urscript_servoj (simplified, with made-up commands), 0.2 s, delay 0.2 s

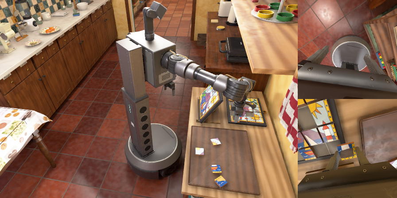R joints 85 82 -109 106 -67 -6 -22, 352 -557 785, -1 1 -100, -71 -70 0, 49. L joints -10 5 -31 115 -2 -105 33, 295 116 643, 0 0 -100, 0 -100 0, 110. Torso joints 696. Base. Camera -652 -1136 1826, 39 68 -63, 83 -55 -7
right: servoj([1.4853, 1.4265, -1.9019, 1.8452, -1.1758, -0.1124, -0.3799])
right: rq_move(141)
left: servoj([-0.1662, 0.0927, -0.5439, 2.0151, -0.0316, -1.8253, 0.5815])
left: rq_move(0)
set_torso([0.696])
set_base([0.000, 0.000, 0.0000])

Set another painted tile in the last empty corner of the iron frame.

right: servoj([1.5035, 1.2975, -1.9610, 1.8046, -1.1301, -0.1137, -0.2929])
right: rq_move(164)
left: servoj([-0.1665, 0.0927, -0.5443, 2.0166, -0.0317, -1.8265, 0.5820])
set_base([0.000, 0.000, 0.0003])
